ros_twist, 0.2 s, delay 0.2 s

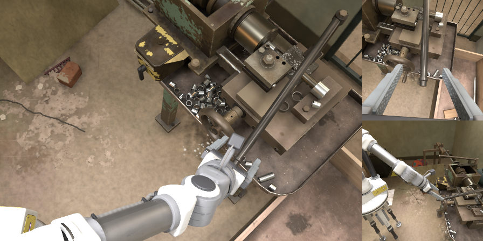R 560 306 1172, 40 55 -74, 82 -57 2, 74. Camera 438 98 1895, -1 36 -93, 100 6 1

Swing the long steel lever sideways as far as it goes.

twist: {linear: {x: 0.056, y: 0.078, z: -0.100}, angular: {x: 0.04, y: -0.01, z: 0.02}}
gripper: {position: 0.052}
